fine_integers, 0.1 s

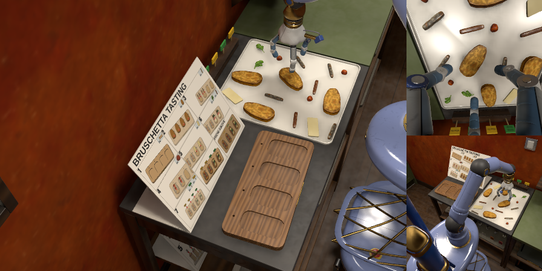R 538 -111 109, 0 1 -100, 56 83 0, 87, tips 0 -53 147, 44 25 147, -44 25 147. Base. Camera 186 1116 1309, 31 -54 -78, -90 -43 -7
53849,-11123,10917,-9118,-30047,-75,8670,0,-5318,14705,4353,2544,14703,-4356,2544,14703,0,0,0

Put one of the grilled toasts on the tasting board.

53880,-11261,9794,-9154,-30163,-143,6015,0,-4318,14605,2453,1444,14303,-2456,1444,14303,5,-3,0
